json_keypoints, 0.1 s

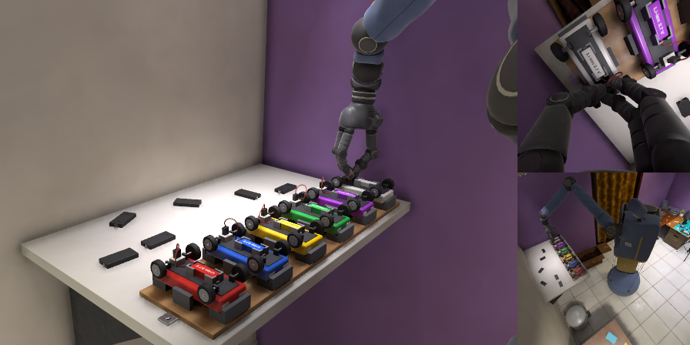R 64 -1007 884, 6 7 -100, 96 27 7, 0, tips 0 -7 174, 15 17 179, -15 4 175. Base. Camera 356 109 1231, -4 -95 -31, -100 3 3
{"arm": {"points": [56.9, -1014.7, 1003.6, 54.0, -1009.4, 883.4, 73.2, -1004.1, 884.8], "thumb": [0.0, -7.2, 174.1], "index": [15.2, 17.1, 178.8], "middle": [-15.2, 3.5, 174.9]}, "base": [0.0, 0.0, 0.000]}

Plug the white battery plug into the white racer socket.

{"arm": {"points": [59.5, -1016.3, 1002.4, 56.6, -1011.9, 882.1, 76.2, -1006.4, 883.6], "thumb": [0.0, 6.2, 167.3], "index": [15.2, 0.5, 172.4], "middle": [-15.2, -3.9, 171.1]}}
